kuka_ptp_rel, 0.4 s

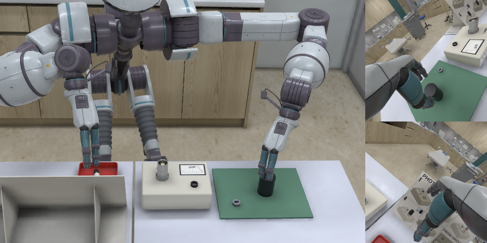R joints 108 58 -50 136 65 -102 65, 610 -197 987, 0 0 -100, 100 0 0, 119, tips 21 -14 152, 30 130 154, 6 130 155. L joints 143 83 -110 120 91 -49 -2, 647 362 849, 0 -1 -100, -79 61 -1, 67, tips 22 -15 153, 30 -102 154, 5 -101 154. Torso joints 277. Camera 1825 -279 1935, -78 23 -58, 25 97 5

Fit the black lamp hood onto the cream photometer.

R: PTP_REL {A1 0.02, A2 -0.05, A3 -0.02, A4 -0.01, A5 -0.02, A6 -0.04, A7 0.01}
L: PTP_REL {A1 -0.52, A2 0.04, A3 -0.17, A4 -0.12, A5 -0.17, A6 0.61, A7 0.24}
L: GRIP(66.4)
